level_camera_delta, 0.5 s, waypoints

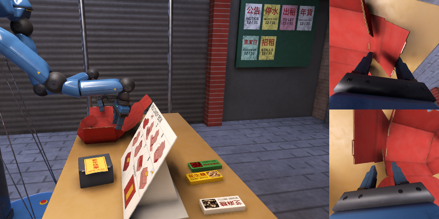R -244 394 1170, -29 95 15, -48 -28 83, 44. L -401 391 1485, 21 98 -2, -20 7 98, 64. Base. Camera 502, 0 26 97, 100 -1 0

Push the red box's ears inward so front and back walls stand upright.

R488536505498502499460 L500500500 B500500500
